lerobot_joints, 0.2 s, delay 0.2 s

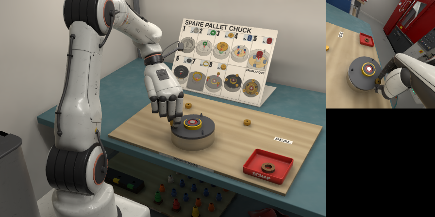R joints -16 22 100 -57 108 115, 520 23 89, 1 -1 -100, -60 -80 1, 8, tips 22 46 176, 22 87 178, 10 64 89, -14 60 80, -31 59 73. Torso joints 481. Base. Camera -450 -595 776, 72 49 -49, 53 -85 -6
{"j1.pos": -15.6, "j2.pos": 22.5, "j3.pos": 99.5, "j4.pos": -56.8, "j5.pos": 108.0, "j6.pos": 114.9, "grip.pos": 6, "thumb_x.pos": 21.6, "thumb_y.pos": 46.0, "thumb_z.pos": 176.3, "index_x.pos": 21.8, "index_y.pos": 86.8, "index_z.pos": 178.4, "middle_x.pos": 9.6, "middle_y.pos": 64.3, "middle_z.pos": 89.0, "ring_x.pos": -14.0, "ring_y.pos": 60.5, "ring_z.pos": 80.0, "little_x.pos": -30.9, "little_y.pos": 59.3, "little_z.pos": 72.5, "t1.pos": 481.3, "forward.pos": 0.0, "left.pos": 0.0, "turn_left.pos": 0.0}

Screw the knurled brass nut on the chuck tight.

{"j1.pos": -8.7, "j2.pos": 29.2, "j3.pos": 89.4, "j4.pos": -48.3, "j5.pos": 121.1, "j6.pos": 129.0, "grip.pos": 0, "thumb_x.pos": 21.6, "thumb_y.pos": 53.4, "thumb_z.pos": 174.1, "index_x.pos": 23.0, "index_y.pos": 77.9, "index_z.pos": 175.4, "middle_x.pos": 9.6, "middle_y.pos": 64.4, "middle_z.pos": 89.1, "ring_x.pos": -14.1, "ring_y.pos": 60.5, "ring_z.pos": 79.9, "little_x.pos": -30.4, "little_y.pos": 59.3, "little_z.pos": 72.5, "t1.pos": 481.3, "forward.pos": 0.0, "left.pos": 0.0, "turn_left.pos": 0.0}
